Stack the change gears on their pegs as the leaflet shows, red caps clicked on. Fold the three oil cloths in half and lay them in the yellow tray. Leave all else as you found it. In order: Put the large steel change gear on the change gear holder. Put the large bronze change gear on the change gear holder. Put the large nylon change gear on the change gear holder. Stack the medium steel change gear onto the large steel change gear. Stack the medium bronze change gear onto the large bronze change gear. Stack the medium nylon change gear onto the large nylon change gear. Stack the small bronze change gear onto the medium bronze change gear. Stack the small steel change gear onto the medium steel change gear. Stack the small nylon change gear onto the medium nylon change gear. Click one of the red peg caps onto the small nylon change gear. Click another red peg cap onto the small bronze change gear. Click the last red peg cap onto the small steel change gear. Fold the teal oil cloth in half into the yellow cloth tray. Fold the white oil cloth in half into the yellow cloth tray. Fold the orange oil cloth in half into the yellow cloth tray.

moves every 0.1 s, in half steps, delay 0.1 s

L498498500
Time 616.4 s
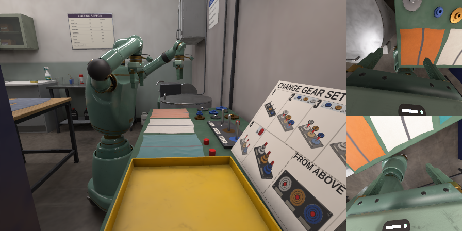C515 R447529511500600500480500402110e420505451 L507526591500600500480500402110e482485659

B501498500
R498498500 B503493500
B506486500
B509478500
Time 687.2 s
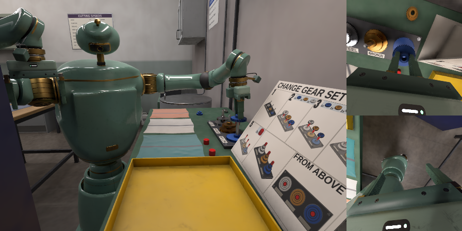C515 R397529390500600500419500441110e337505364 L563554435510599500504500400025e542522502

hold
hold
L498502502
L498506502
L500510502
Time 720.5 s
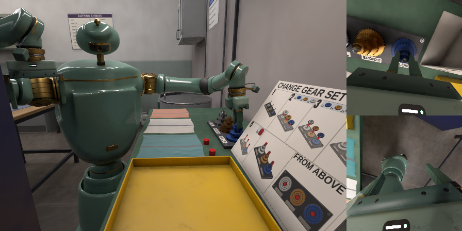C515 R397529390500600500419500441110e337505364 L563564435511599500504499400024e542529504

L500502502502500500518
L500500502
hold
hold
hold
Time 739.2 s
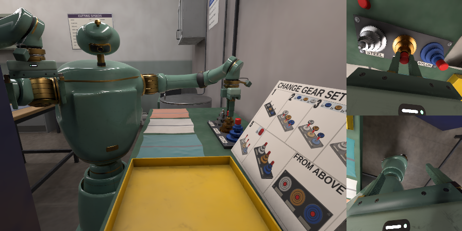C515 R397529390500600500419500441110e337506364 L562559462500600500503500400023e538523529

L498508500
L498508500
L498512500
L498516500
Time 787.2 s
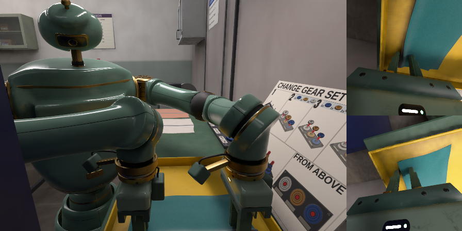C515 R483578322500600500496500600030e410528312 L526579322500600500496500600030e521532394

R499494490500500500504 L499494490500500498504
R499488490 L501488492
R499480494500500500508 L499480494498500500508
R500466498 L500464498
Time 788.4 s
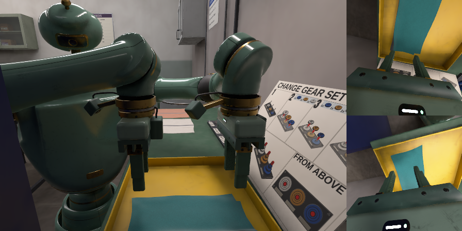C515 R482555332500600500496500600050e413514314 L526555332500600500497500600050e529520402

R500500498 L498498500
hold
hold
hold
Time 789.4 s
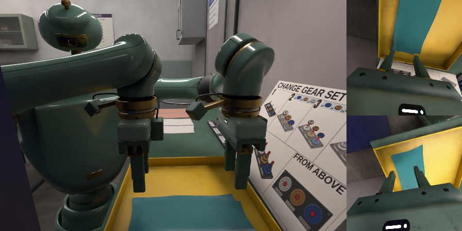C515 R482555332500600500496500600050e413514314 L526555332500600500496500600050e529520402

B499501500
B495503500
R498498502 B488507500
B481511500
B475514500
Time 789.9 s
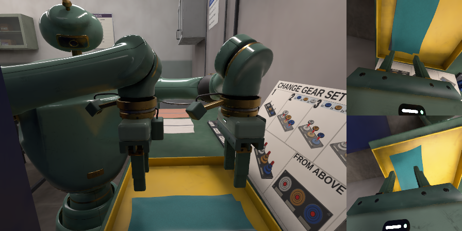C515 R482555335500600500496500600050e412514320 L526556336500600500497500600050e528520408

B470517500
B464520500
B459524500
B455526501
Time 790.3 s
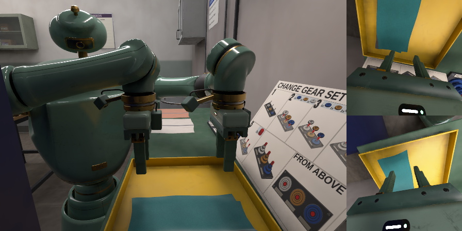C515 R480555351500600500496500600050e410514337 L524556351500600500497500600050e526520425

B451528501
B448530500
B444532500
B443533501
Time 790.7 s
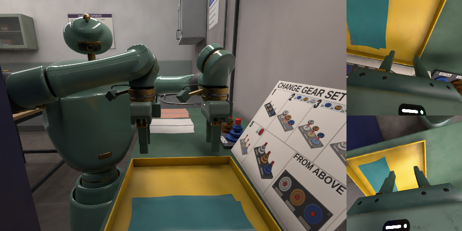C515 R477555376500600500496500600050e408514362 L522556376500600500496500600050e524520450

B442534501
B442534500
B442533500
B443533500
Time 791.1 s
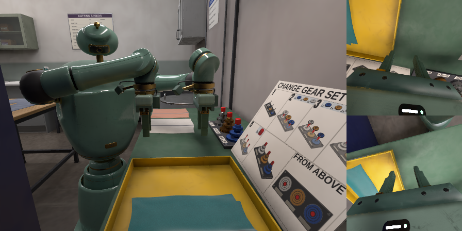C515 R475555405500600500496500600050e405514391 L519556405500600500496500600050e521520479

B444532500
B447530500
B450529501
B455526501
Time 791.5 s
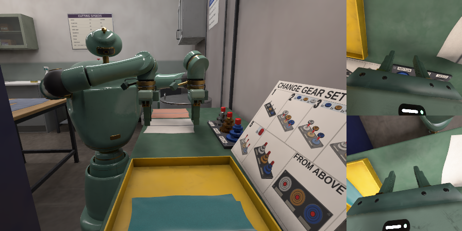C515 R472555432500600500496500600050e402514417 L516555432500600500496500600050e518520505

B459523500
B464521500
B470518500
B475514500
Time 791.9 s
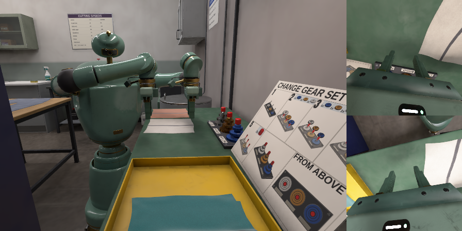C515 R470555451500600500496500600050e400514435 L514555451500600500496500600050e516520523

B482510500
B488507500
B494504500
hold
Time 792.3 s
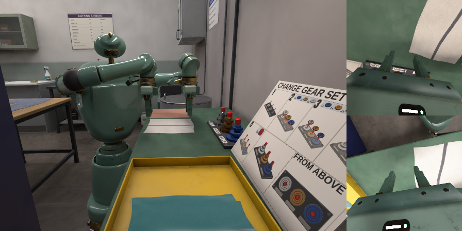C515 R469555459500600500496500600050e400514441 L513555459500600500496500600050e515520530

hold
hold
hold
hold
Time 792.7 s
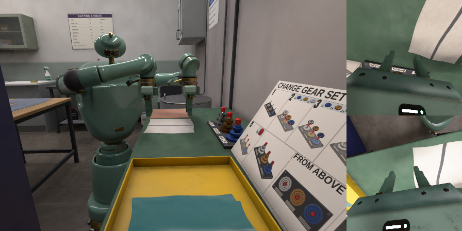C515 R469555459500600500496500600050e400514442 L513555460500600500496500600050e515520530

hold
R501512534 L499512532
R502524570500500500497 L498524566500500500497
R504528590 L499530584
R502528588 L499530584
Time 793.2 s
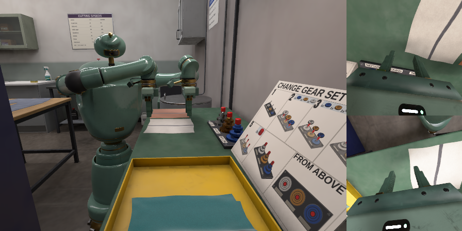C515 R469558468500600500496500600047e403518444 L513559468501600499496501600047e522523541

R501530582 L497532581
R501530582 L497532581
R501530582 L497532577
R501532576 L498532570
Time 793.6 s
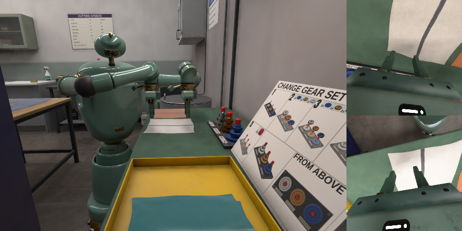C515 R470565486500600500496500600047e410523449 L513565485501600499496501600047e528527557

R501532556e524534524 L499532554
R499528538 L499530536
R500530524 L498530522
R500532518 L497530516
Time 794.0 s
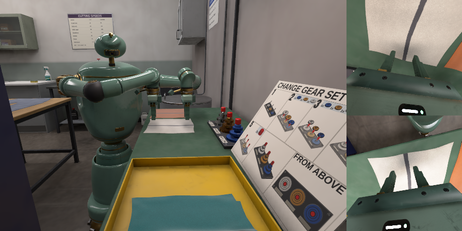C515 R470571497500600500496500600047e413529453 L513572495500600500496500600047e530531565

R499524512 L497524512
R499514506 L499514506
hold
hold
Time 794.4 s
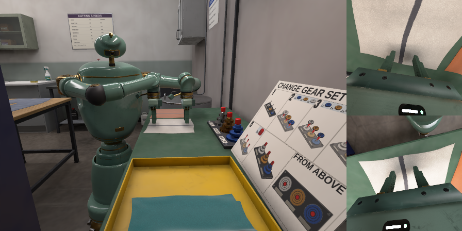C515 R470576499500600500496500600047e414532454 L513577497500600500496500600047e530533567

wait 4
R498498502 L498498502
hold
hold
hold
R498510500 L500510502
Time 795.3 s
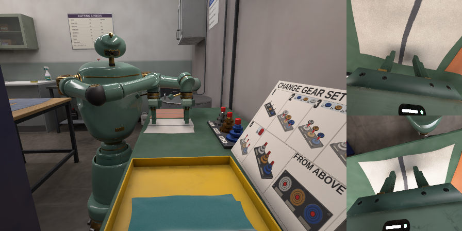C515 R470576499500600500496500600047e414532453 L513577497500600500496500600047e530533567

R498520500 L500520502
R500520502 L500520502
R500514502 L500514500
R498510500 L500508502
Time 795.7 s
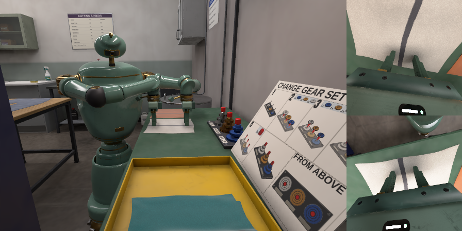C515 R470580499500600500496500600047e414534454 L513581497500600500496500600047e530536567

R498506500 L500506500
hold
R500502502500500500497 L498502500500500500497
R500502500500500500496
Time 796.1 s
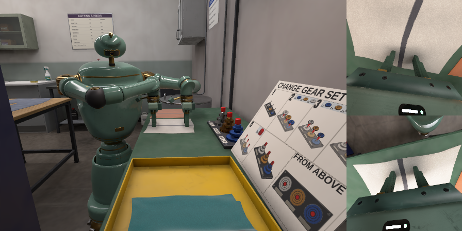C515 R470581499500600500496500600045e413535454 L513581497500600500496500600047e529536568

hold
L500502502
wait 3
R500502498500500500494 L500502500502500500492
hold
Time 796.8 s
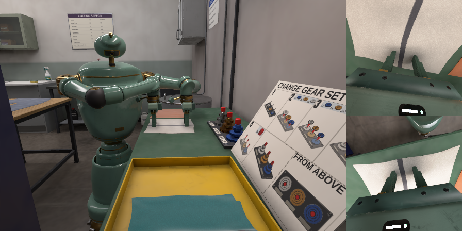C515 R470581499500600500496500600043e413535453 L513581497500600500496500600045e529536567

hold
L498504502500500500500
R498502500498500500495 L498504502500500500496
hold
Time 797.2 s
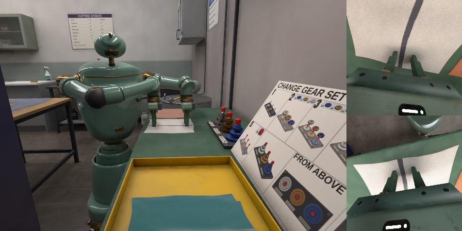C515 R470581499500600500496500600033e413535453 L513581497500600499496501600034e529536568

R500502500500500500500
hold
R498502500500500500494 L500504502502500500494
hold
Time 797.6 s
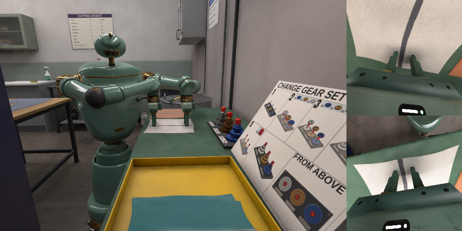C515 R470581499500600500496500600027e413535453 L513581497500600500496500600029e529536567

hold
hold
R500502500500500500495 L500504502500500500494
hold
